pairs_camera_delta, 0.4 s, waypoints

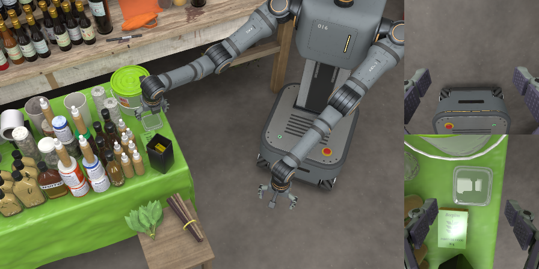R -193 -81 1743, -12 35 93, 91 -33 24, 90. L 284 259 1750, 3 58 81, -92 -31 25, 106. Camera 2056, -3 -58 -81

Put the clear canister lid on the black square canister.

R: position x=-8 y=+23 z=+70 rotation rx=-2.3 ry=+3.2 rz=+0.5 | L: position x=+0 y=+0 z=+0 rotation rx=+0.1 ry=+0.1 rz=-0.1
